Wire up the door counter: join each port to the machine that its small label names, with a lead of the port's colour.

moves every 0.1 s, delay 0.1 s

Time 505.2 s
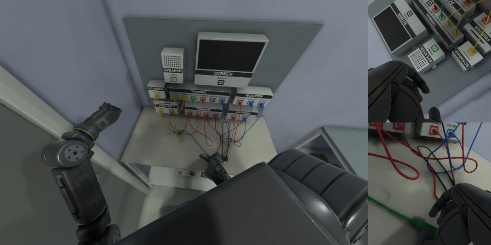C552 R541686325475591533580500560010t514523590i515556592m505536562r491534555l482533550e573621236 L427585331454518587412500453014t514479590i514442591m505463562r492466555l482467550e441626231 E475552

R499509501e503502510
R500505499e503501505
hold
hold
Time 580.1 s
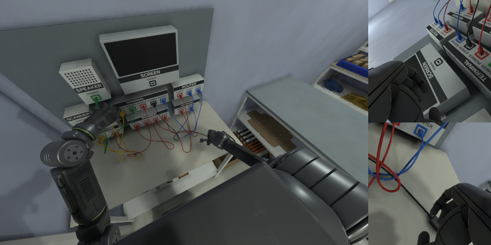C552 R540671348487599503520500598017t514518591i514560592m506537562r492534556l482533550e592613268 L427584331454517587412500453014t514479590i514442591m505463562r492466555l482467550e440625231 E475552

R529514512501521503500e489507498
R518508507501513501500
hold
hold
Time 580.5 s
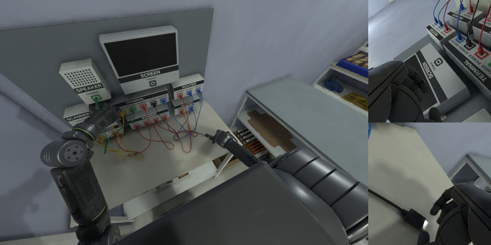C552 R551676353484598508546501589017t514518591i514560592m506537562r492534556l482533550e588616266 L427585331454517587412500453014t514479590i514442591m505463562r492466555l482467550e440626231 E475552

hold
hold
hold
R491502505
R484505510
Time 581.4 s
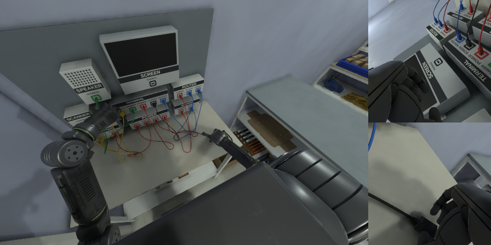C552 R547680356484598508547501588017t514518591i514560592m506537562r492534556l482533550e583618270 L427585331454518587412500453014t514479590i514442591m505463562r492466555l482467550e441626231 E475552

hold
R500503498
R500500499
hold
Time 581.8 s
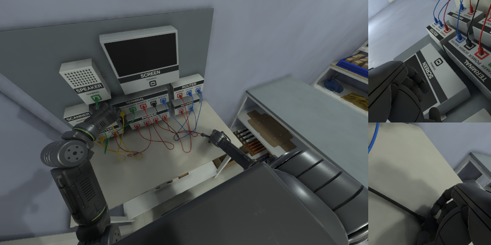C552 R546682357484598508547501588017t514518591i514560592m506537562r492534556l482533550e581619270 L427585331454517587412500453014t514479590i514442591m505463562r492466555l482467550e440626231 E475552

hold
Rt500505500i500495500
hold
Ri500495500
Ri501495500
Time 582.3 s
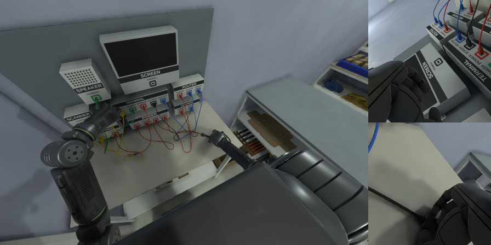C552 R546682357484598508547501588012t514522591i514556592m506537562r492534556l482533550e581619270 L427585331454517587412500453014t514479590i514442591m505463562r492466555l482467550e440626231 E475552

Rt500502500i501495500
Rt500499500i500499500
Rt501508496i502491495m500500499r500500499l500500499
Rt502519490i504483488m500500497r500500497l500500498
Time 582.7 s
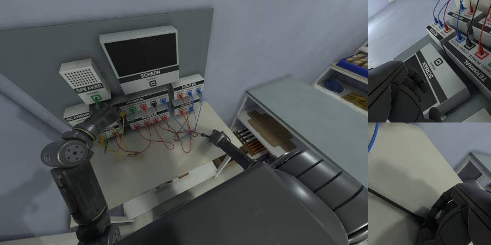C552 R546682357484598508547501588009t514523591i515553592m506537562r492534556l482533550e581619270 L427585331454517587412500453014t514479590i514442591m505463562r492466555l482467550e440626231 E475552

Rt503525485i505477483l501500498
Rm500500497l501500498
Rt504526484i506475482m500500497r500500498l501501498
Ri506475481r500500498l500500498
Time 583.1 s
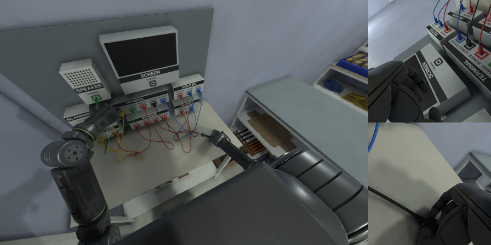C552 R546682357484598508547501588008t515524590i515552592m506537559r492534553l482533548e581619270 L427585331454517587412500453014t514479590i514442591m505463562r492466555l482467550e440626231 E475552

Rt503526483m500500497r500500498l500500498
hold
Rm500500498r500500498l500500498
Rm500500498r500500498
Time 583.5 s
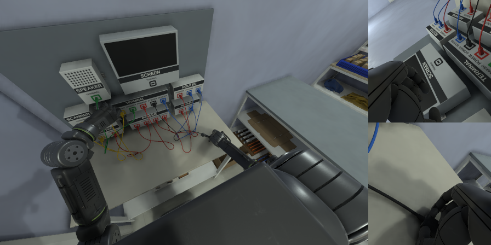C552 R546682357484598508547500588007t516525591i515553592m506537555r492534551l482533545e581619270 L427585331454517587412500453014t514479590i514442591m505463562r492466555l482467550e441626231 E475552

R500496499500499499500t501522486i505477484m500500498r500500498l500501498
R500489498500496499500t500518489i504481488m500500498r500501498
R499487497500490497500t500514492i503484491m500501498
R499490496499482495500t500512493i503486492m500501499l500501499
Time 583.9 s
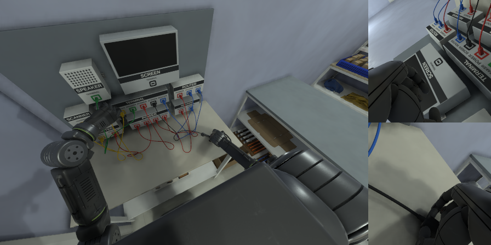C552 R546680357485599507544500590007t515525591i515553592m506537553r492534548l482534543e582619270 L427585331454517587412500453014t514479590i514442591m505463562r492466555l482467550e441626231 E475552

R499495495499476493500t500510494i502488493r499501499
R499498495499472493500t500509496i499489494
R499499495499471492500t501508496i496490494r500501500e524478516
R498499495499471492500t501507497i499490495r500501500
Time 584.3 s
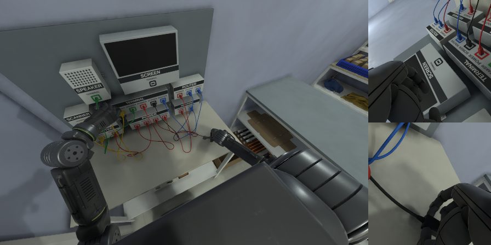C552 R546679355492600503517499599008t514525590i516552592m506538552r491535547l482535542e589614273 L427585331454517587412500453014t514479590i514442591m505463562r492466555l482467550e440626231 E475552

R498499494500471490500i501491496
R497501494501472489500t501507497
R497501494502472488500
R497502494503473488500
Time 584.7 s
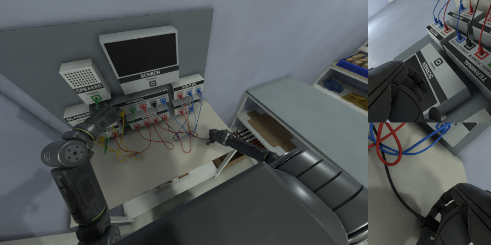C552 R545679354504600502482498598008t515524591i515552592m506538552r492536547l482535542e596607278 L427585331454517587412500453014t514479590i514442591m505463562r492466555l482467550e440626231 E475552

R497503494504475486500t500507497
R497506495506481482500i501492496
R498508496509488478500
R498507497512494476500t500506497
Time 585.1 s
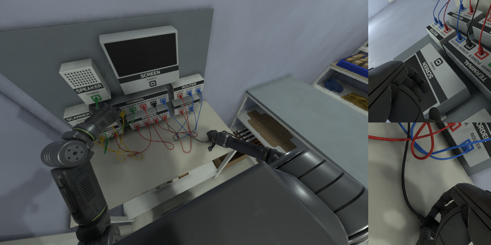C552 R545681352521597511455500589008t515524591i515552592m506538552r492536547l482535542e597604282 L427585331454517587412500453014t514479590i514442591m505463562r492466555l482467550e440626231 E475552

R498504497514498474500
R498502498514500473500
R498501498514500474500e476520496
R499501498512500477500
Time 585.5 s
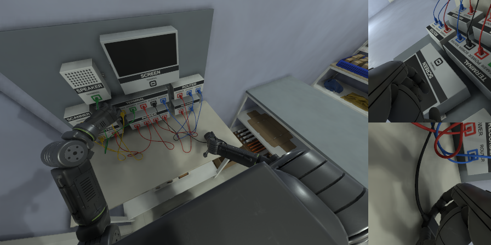C552 R546682353549583527452500588008t515524590i515552592m506538552r492536547l482535542e590611279 L427585331454517587412500453014t514479590i514442591m505463562r492466555l482467550e441626232 E475552

R499501499510500483500
hold
hold
hold
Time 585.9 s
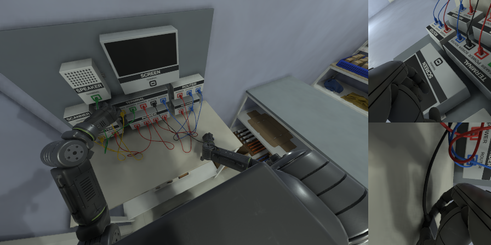C552 R546681353563570535452500587008t514524590i515552592m506538552r492536547l482535542e585615278 L427585331454517587412500453014t514479590i514442591m505463562r492466555l482467550e441625232 E475552

hold
R499486497500499500500t501513494i503486492m500499502r500500501l500500501
R496473494499497500500t503522488i505479485
R486462483499489501500t503526484i506475481m500500501
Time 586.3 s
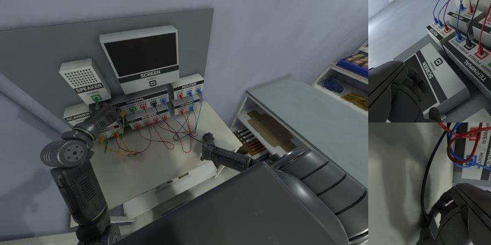C552 R546679352563569536451500587008t515524591i515552592m506538553r492536548l482535543e585615278 L427585331454517587412500453014t514479590i514442591m505463562r492466555l482467550e441625231 E475552

R476461471498480502500t503526483r500500499
R468461462497473503500t503527482i506475480m500500499
R464462458497469503500m500500499
R462460459497468503500e526471509
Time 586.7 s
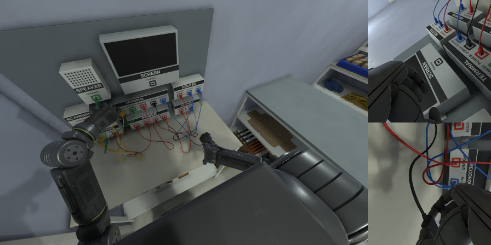C552 R537666343551572547432501573008t515525591i515552592m506538553r492536547l481535543e594609277 L427584331454517587412500453014t514479590i514442591m505463562r492466555l482467550e440626231 E475552

R462458463497468503500
R462454471497470502500
R462450478497471501500
R462446486498473501500
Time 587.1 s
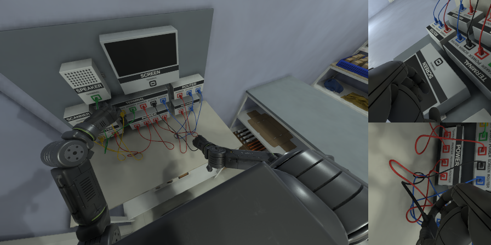C552 R523651332529575560410501543007t515525591i515552592m506538553r492536547l481535543e602599281 L427585331454517587412500453014t514479590i514442591m505463562r492466555l482467550e440626231 E475552

R463444492498474501500
R463443495499475501500
R463443497499475501500
R463443500499476501500
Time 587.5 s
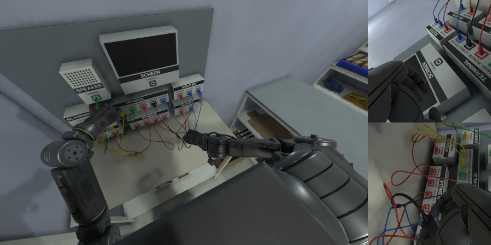C552 R509632329509576565401501513007t515525591i515552592m506538553r492536547l481535543e603592291 L427585331454517587412500453014t514479590i514442591m505463562r492466555l482467550e440626231 E475552

R462445506499476500500
R461448515499478500500
R460453525499480500500
R461460536499483501500
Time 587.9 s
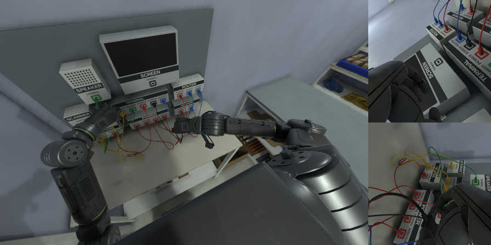C552 R496614332491577564401501485007t515525591i515552592m506538553r492536547l481535543e597587303 L427585331454517587412500453014t514479590i514442591m505463562r492466555l482467550e440626231 E475552

R461466543500486501500
R463470547500488501500
R463473549500489501500
R464477551500490501500
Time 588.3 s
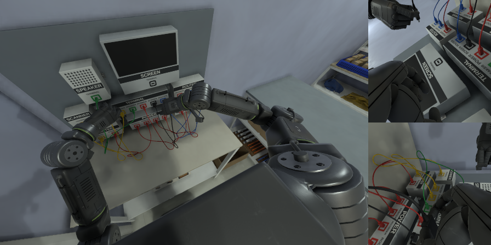C552 R482602348481577561405501468007t515525591i515552592m506538553r492536547l481535543e584585315 L427585330454517587412500453014t514479590i514442591m505463562r492466555l482467550e441626231 E475552

R465482553499491500500
R467490556497494499500
R470497556496497499500
R475502549496499499500
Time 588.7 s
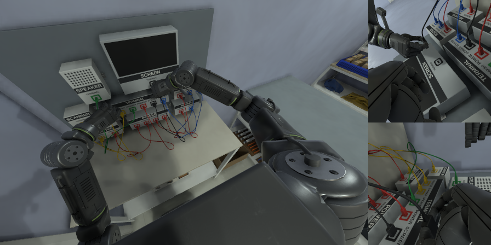C552 R470597367475579556409500458007t515525591i515552592m506538553r492536547l481535543e568582324 L427585330454517587412500453014t514479590i514442591m505463562r492466555l482467550e441626231 E475552

R481503538497500499500
R489502522
R496501509
hold
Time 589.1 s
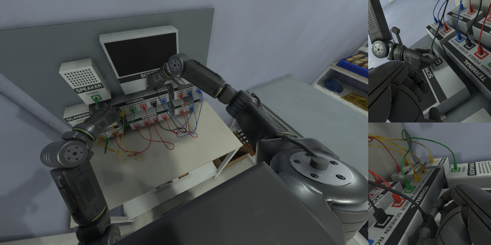C553 R464598379475581552409500458007t515525591i515552592m506538553r492536547l481535543e554579328 L428585330454518587412500453014t514479590i514442591m505463562r492466555l482467550e441626231 E475552

hold
R501500499
hold
hold
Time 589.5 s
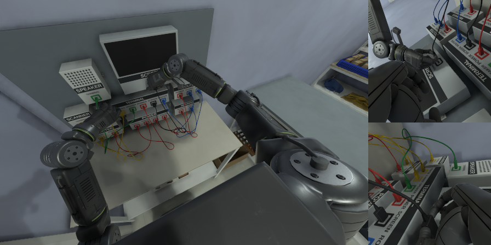C552 R464598380475581553409500458007t515525591i515552592m506538553r492536547l481535543e554579328 L427585330454517587412500453014t514479590i514442591m505463562r492466555l482467550e441626231 E475552

R499499500497500498500
R498498500493500497500
R496497501491500496500
R496497501491500496500
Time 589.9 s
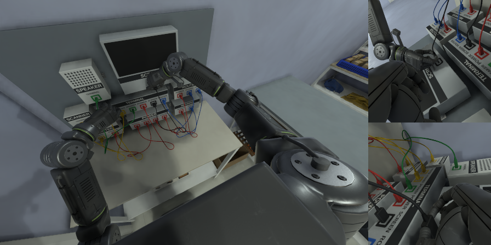C552 R463598380477584549409500458007t515525591i515552592m506538553r492536547l481535543e552578329 L427585330454517587412500453014t514479590i514442591m505463562r492466555l482467550e441626231 E475552

R496497500493500497500
R498498499495501497500
R498499500
R499499502499500499500
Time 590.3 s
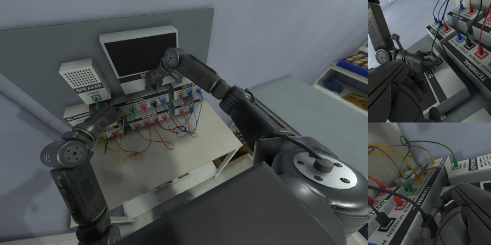C552 R462597380481589542409500458007t515525591i515552592m506538553r492536547l481535543e548575330 L427585330454517587412500453014t514479590i514442591m505463562r492466555l482467550e441626231 E475552

R499499502
R500499502
R501499502
R502499502
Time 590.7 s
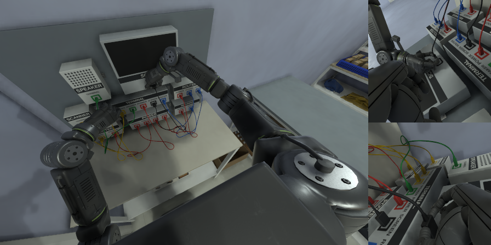C552 R462597381481589541409500458007t515525591i515552592m506538553r492536547l481535543e546575330 L427585330454517587412500453014t514479590i514442591m505463562r492466555l482467550e441626231 E475552

R503500503
R503500503
R504500502
R504499502
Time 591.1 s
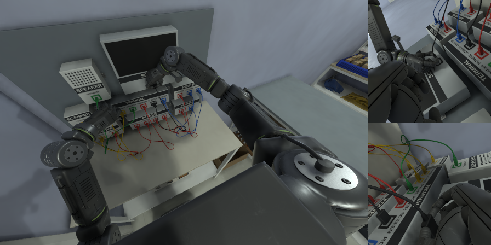C552 R463597382481589541409500458007t515525591i515553592m506538553r492536547l481535543e546575330 L427585330454517587412500453014t514479590i514442591m505463562r492466555l482467550e441626231 E475552

R503499501
R501499501
R500499501500500500500
R499499500501499500500
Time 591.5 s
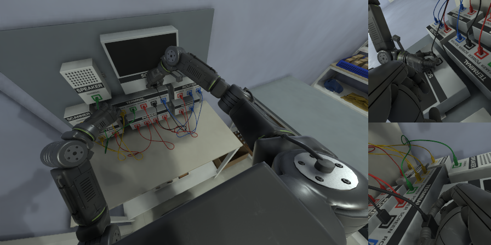C552 R463597383481589541409500458007t514525591i515553592m506538553r492536547l481535543e546575331 L427585330454517587412500453014t514479590i514442591m505463562r492466555l482467550e441626231 E475552

R498499500503499501500
R498499501505499502500
R498499502508499504500
R499500502509500504500
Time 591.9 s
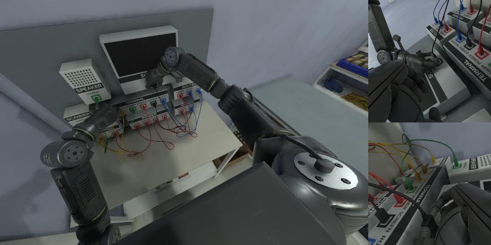C552 R462597383479587544410501456007t516525591i515553592m506538553r492536547l481535543e546575330 L427585330454517587412500453014t514479590i514442591m505463562r492466555l482467550e441626231 E475552

hold
hold
R500499502501500501500
hold
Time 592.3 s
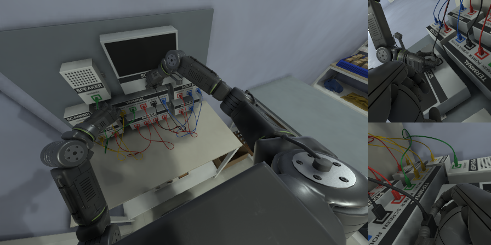C552 R462597383477584550410501456007t516525591i515553592m506538553r492536547l481535543e548577330 L427585331454517587412500453014t514479590i514442591m505463562r492466555l482467550e441626232 E475552

hold
R500499501502500501500
R500499500504500502500
hold
R500499501
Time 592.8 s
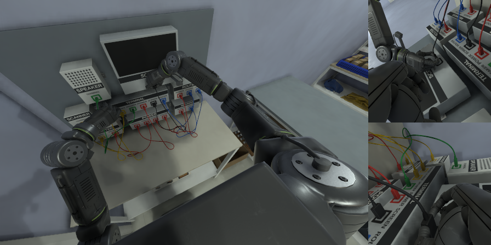C552 R462597383475582552410501456007t517525591i515553592m506538553r492536547l481535543e549577330 L427585331454517587412500453014t514479590i514442591m505463562r492466555l482467550e441626231 E475552

R499498502501501501500
R499498503
R498498504
R498499505
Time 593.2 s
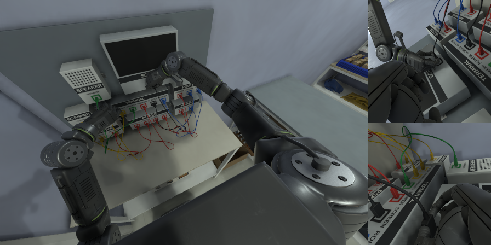C552 R462597383475581553410501457007t517525591i515553592m506538553r492536547l481535543e550578330 L427585331454517587412500453014t514479590i514442591m505463562r492466555l482467550e441626232 E475552

R498499506
R498499507
R498499507
R498499508
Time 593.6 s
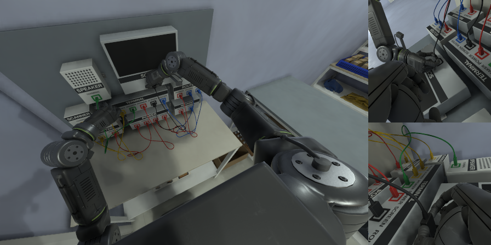C552 R461597384475581553410501457007t518525591i515553592m506538553r492536547l481535543e548578330 L427584331454517587412500453014t514479590i514442591m505463562r492466555l482467550e440626232 E475552

R498500507
hold
R499500503500500500500
hold
hold
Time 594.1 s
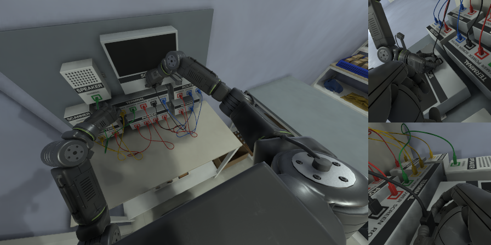C552 R461597386475581553410501456007t518525591i515553592m506538553r492536547l482535543e547577330 L427585331454517587412500453014t514479590i514442591m505463562r492466555l482467550e440626232 E475552

hold
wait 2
Rt499526482i506474479r500501500
hold
R499500503502501501500
